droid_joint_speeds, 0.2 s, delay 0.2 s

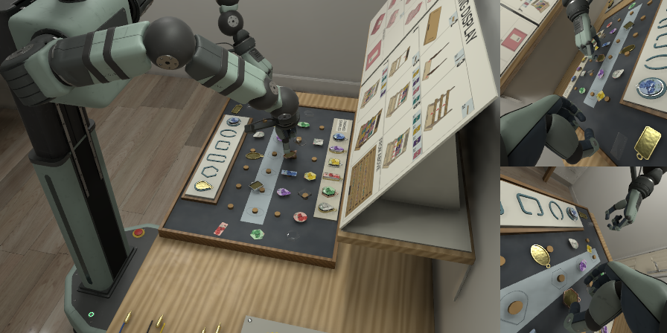R joints 111 -3 26 74 -11 -31 -90, 531 41 55, 18 -4 -98, -25 96 -9, 23, tips 14 15 91, 14 64 92, 5 36 62, -9 34 55. L joints 138 64 23 137 32 25 -57, 407 245 82, 0 1 -100, -94 33 0, 7, tips 15 -25 91, 15 -54 92, 5 -36 63, -8 -34 55. Torso joints 763. Base. Camera 705 -895 805, -21 73 -65, 97 26 -3

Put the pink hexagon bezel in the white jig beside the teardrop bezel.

[0.01, -0.04, -0.01, -0.01, 0.03, 0.01, 0.01, 0.71, 0.000, 0.000, 0.000, 0.000, 0.000, 0.000, 0.000, 0.000, 0.000, 0.000, 0.000, 0.000, 0.01, 0.02, -0.01, -0.01, 0.00, -0.01, -0.02, 0.90, 0.000, 0.000, 0.000, 0.000, 0.000, 0.000, 0.000, 0.000, 0.000, 0.000, 0.000, 0.000, 0.000, 0.000, 0.000, 0.00]
